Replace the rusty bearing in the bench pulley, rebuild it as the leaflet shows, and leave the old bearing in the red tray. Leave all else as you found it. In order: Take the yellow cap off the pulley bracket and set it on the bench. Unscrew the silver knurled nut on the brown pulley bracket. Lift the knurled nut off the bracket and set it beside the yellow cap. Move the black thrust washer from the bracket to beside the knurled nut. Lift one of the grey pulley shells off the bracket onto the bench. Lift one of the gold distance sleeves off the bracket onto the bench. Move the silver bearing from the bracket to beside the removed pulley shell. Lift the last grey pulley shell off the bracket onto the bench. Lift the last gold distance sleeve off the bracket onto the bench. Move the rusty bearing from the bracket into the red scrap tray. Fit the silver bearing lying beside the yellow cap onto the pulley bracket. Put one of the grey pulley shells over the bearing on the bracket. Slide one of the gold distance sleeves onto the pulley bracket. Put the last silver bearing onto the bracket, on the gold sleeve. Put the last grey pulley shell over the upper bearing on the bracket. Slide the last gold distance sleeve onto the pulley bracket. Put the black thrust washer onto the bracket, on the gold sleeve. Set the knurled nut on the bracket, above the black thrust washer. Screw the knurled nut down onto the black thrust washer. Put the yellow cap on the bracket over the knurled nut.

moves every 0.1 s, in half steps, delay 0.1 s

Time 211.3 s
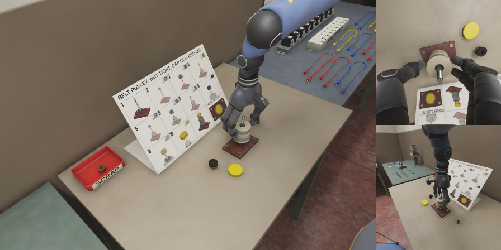C542 R539665418500600500415500448065t500456676i515543678m485543678e635543457

R500472497
R502450496t500507500i500493500m500493500
R502428496t500512500i500488500m500488500e524470481
R500418497t500512500i500488500m500488500e525464477
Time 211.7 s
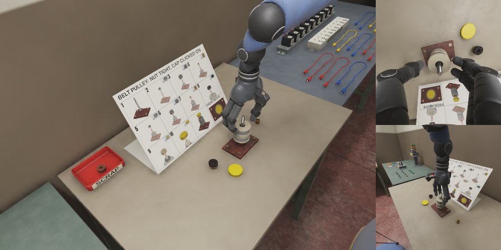C542 R540658418500600500414500448060t500458676i515541678m485541678e637541456

R501426499t500512500i500488500m500488500e522472480
R508442509t500511500i500488500m500488500e527486491
R525460534t500503500i500498500m500498500e544502501
R541476557t500501500i500499500m500499500e562516509
